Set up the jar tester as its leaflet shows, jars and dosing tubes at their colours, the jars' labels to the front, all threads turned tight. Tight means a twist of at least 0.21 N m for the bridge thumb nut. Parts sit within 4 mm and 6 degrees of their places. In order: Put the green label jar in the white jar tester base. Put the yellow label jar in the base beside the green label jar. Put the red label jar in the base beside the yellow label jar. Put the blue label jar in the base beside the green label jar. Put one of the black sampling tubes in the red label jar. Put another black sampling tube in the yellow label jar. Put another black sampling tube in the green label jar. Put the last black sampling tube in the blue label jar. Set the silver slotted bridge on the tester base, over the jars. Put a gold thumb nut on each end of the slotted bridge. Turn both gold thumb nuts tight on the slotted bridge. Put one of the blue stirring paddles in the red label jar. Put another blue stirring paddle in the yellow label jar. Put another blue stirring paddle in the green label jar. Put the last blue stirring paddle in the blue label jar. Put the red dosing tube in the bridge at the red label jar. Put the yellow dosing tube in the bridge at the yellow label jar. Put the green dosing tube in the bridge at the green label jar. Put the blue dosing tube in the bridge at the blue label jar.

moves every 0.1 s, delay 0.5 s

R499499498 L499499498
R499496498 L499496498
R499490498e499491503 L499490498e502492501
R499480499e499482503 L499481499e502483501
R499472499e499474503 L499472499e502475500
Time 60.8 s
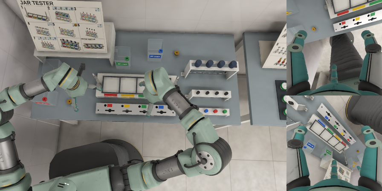C576 R512722304500600500403500477142t500418647i571541647m429541647e549654244 L431734311500600500597500522142t500582647i571459647m429459647e369683279

R499467499e497472502 L499467499e503472499
R499470498e498474502 L499470498e502474500
R499472498e499475502 L499472498e502475500
R500475498e500476503 L499476498e501477501
R500476499e500476504 L499477499e501477501
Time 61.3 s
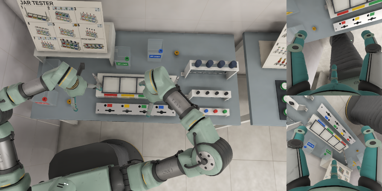C576 R512718304500600500403500478142t500418647i571541647m429541647e549649243 L431729312500600500597500522142t500582647i571459647m429459647e369677278

R499481499e501478506 L499481499e500481503
R499489499 Le501489503
hold
hold
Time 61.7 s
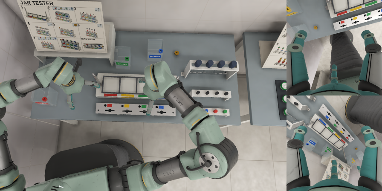C576 R512707303500600500403500478142t500418647i571541647m429541647e549639243 L431719311500600500597500522142t500582647i571459647m429459647e369667278

hold
hold
hold
hold
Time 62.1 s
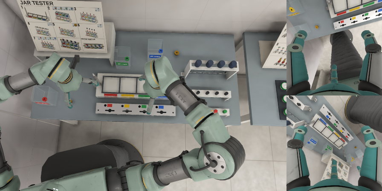C576 R512702304500600500403500477142t500418647i571541647m429541647e549633244 L431713312500600500597500522142t500582647i571459647m429459647e369662279

B503494496
B508484489
L502499500 B514472481
B519462474
B523453468
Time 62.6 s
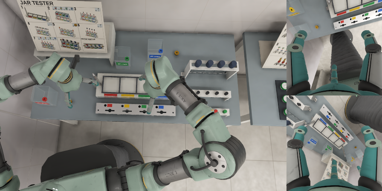C576 R512702304500600500403500478142t500418647i571541647m429541647e549634244 L431713312500600500597500522142t500582647i571459647m429459647e369662279

B526446464
B527443462
B527443461
B526446463
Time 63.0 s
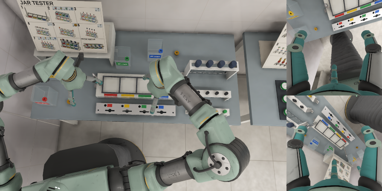C576 R521701305501600500402501481142t500418647i571541647m429541647e560634246 L440713316501600500598499519142t500582647i571459647m429459647e382662289

B523451467
B520459472
B516468478
B511479485
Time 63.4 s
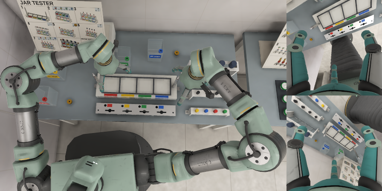C576 R554702313500600500400500492142t500418647i571541647m429541647e585634247 L474714332500600500600500508142t500582647i571459647m429459647e412662310

hold
hold
hold
hold
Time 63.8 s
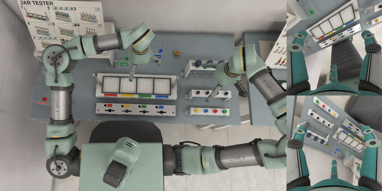C576 R579702314500600500400500500142t500418647i571541647m429541647e600633247 L501713340499600500600501500142t500582647i571459647m429459647e432662322

hold
R505502501
hold
hold
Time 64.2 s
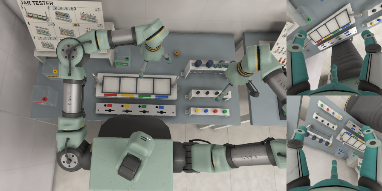C576 R586702314500600500400500503142t500418647i571541647m429541647e606633247 L509713342500600500600500497142t500582647i571459647m429459647e439662326

hold
hold
hold
hold
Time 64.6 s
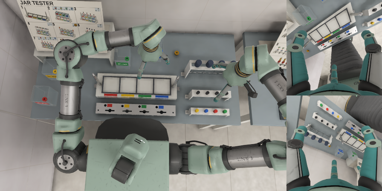C576 R586702314500600500400500502142t500418647i571541647m429541647e606634247 L508713342500600500600500497142t500582647i571459647m429459647e440662326

Lt500515492i497502500m503502500
Lt500522487i492504502m508504502
Li492505502m508505502
Lt500510493i491505502m509505502
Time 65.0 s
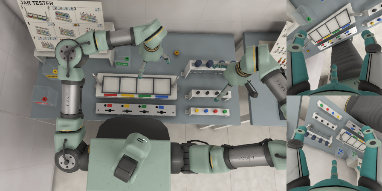C576 R585702314500600500400500502142t500418647i571541647m429541647e606633247 L508713342500600500600500497142t500582647i571459647m429459647e440662326

Li493504501m507504501
Li493504500m507504500
Li494503500m506503500
Li494503500m506503500
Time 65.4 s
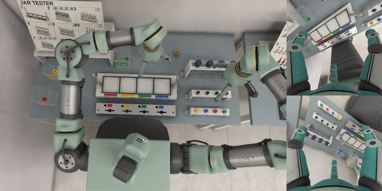C576 R585702314500600500400500502142t500418647i571541647m429541647e606634247 L508713342500600500600500497142t500598638i566462648m434462648e440662326

Li494503499m506503499
Li495503499m505503499
Li495503499m505503499
Li495503499m505503499
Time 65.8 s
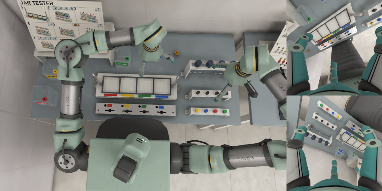C576 R585702314500600500400500502142t500418647i571541647m429541647e606634247 L508713342500600500600500497142t500604634i558466649m442466649e440662326

Li496503499m504503499
Li497502499m503502499
Lt500501499
L498498498
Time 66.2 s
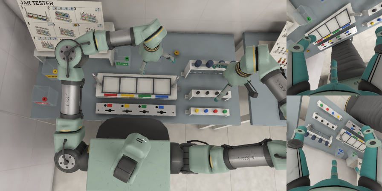C576 R585702314500600500400500502142t500418647i571541647m429541647e606634247 L508713342500600500600500497130t500604633i550471648m450471648e440662326

Lt500501500
Lt500500501
L498498498
Lt500502499
hold
Lt500501499
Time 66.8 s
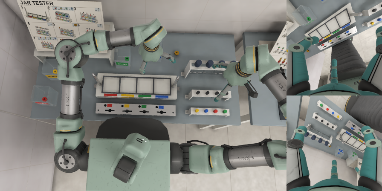C576 R585702314500600500400500502142t500418647i571541647m429541647e606634247 L508713342500600500600500497124t500605633i545474647m455474647e440662326

L494507503500494500500
L484522512500483500500
L473540522500471500500
L464553530500461500500
L460560534500456500500
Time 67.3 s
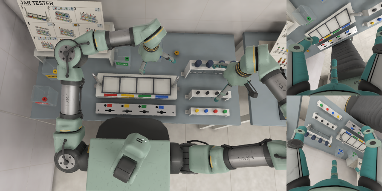C576 R585702314500600500400500502142t500418647i571541647m429541647e606634247 L508713342500600500600500497125t500607632i545474647m455474647e440662326

L459562535500454500500
L459562534501454500500
L459562534501453500500
L459562534501453500500e478552502
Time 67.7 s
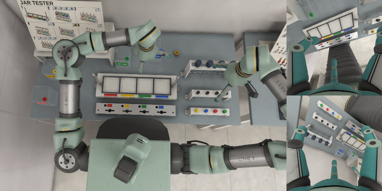C576 R585702314500600500400500502142t500418647i571541647m429541647e606634247 L502722347500600500598500521125t500606632i545474647m455474647e435667328

L459563534500454500500
L462559532500458500500
L467550527501464500500
L477535519501474500500
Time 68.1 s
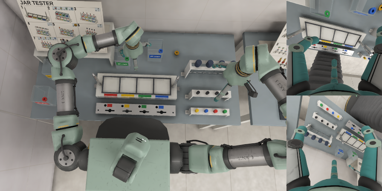C576 R585702314500600500400500502142t500418647i571541647m429541647e606634247 L485748362500600500564500576125t500606632i545474647m455474647e422688332

L488518508501486500500
hold
hold
hold
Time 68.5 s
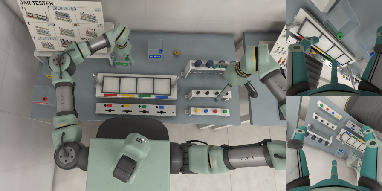C576 R585702314500600500400500502142t500418647i571541647m429541647e606634247 L472770374500600499515501599125t500606632i545474647m455474647e416705332

hold
L499511500500501500500
L500523500501502500500
L500532499
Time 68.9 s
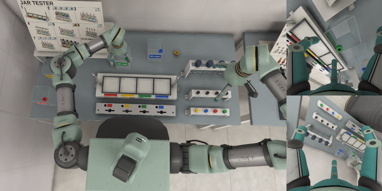C576 R585702314500600500400500502142t500418647i571541647m429541647e606634247 L469775377500600500503500600125t500606632i545474647m455474647e415709331

L500530498
L499520499500500500500
L499509499
hold
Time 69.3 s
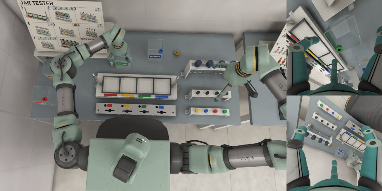C576 R585702314500600500400500502142t500418647i571541647m429541647e606634247 L469779377500600500504500600125t500606632i545474647m455474647e416711331

L499499498
hold
Lt500478513i490506500m510506500
Lt500480512i487508500m513508500
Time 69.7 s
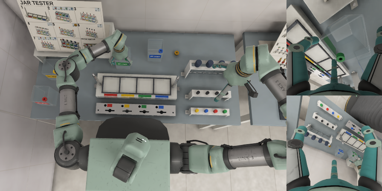C576 R585702314500600500400500502142t500418647i571541647m429541647e606634247 L469788377500600500505500600125t500606632i545474647m455474647e417716330

Lt500482510i487507500m513507500
Lt500489505i491505500m509505500
Lt500486505i488508499m512508499
Lt500483506m512509498
Lt500478507m512512497
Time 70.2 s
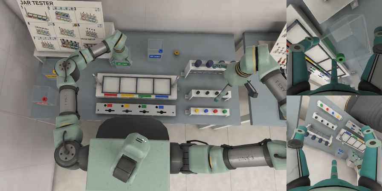C576 R585702314500600500400500502142t500418647i571541647m429541647e606634247 L469788377500600500505500600105t500592642i539478647m461478647e417716330

Lt500475508i491509498m512515496
Li491510498m511518496
Lm509520495
hold
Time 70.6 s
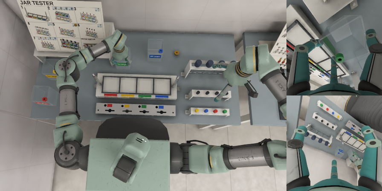C576 R585702314500600500400500502142t500418647i571541647m429541647e606634247 L469787377500600501505499600095t500588643i533478648m468478648e417716330

hold
L499490498
L499480498
L499472499
L499472499
L499479499
hold
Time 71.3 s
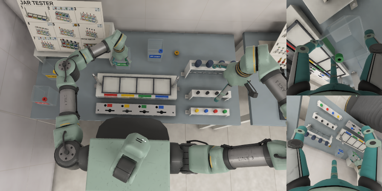C576 R585702314500600500400500502142t500418647i571541647m429541647e606634247 L469787377500600500505500600095t500586644i532477648m467478648e417716331

hold
hold
L509491487
L519483475
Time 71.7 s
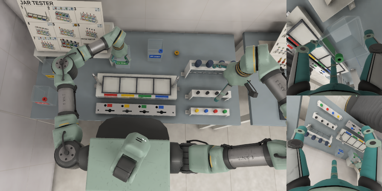C576 R585702314500600500400500502142t500418647i571541647m429541647e606634247 L469779377500600500505500600095t500586644i532476648m467478648e416711331

L532475460501500500500
L538475452
L543481445e517500503
L544490444500499500500e523507503
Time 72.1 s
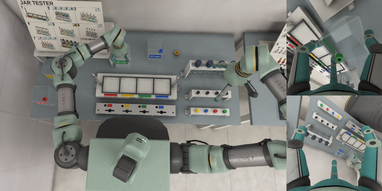C576 R585702314500600500400500502142t500418647i571541647m429541647e606634247 L470777376500600500505500600095t500586644i532476648m467478648e416710331

L545499443e530511503
L543504445
L537506452
L528506462
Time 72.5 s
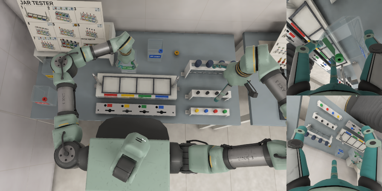C576 R585702314500600500400500502142t500418647i571541647m429541647e606634247 L483770360500600501505499600095t500586644i531476648m467478648e418706332

L516504476
L506501489500499499500
hold
hold
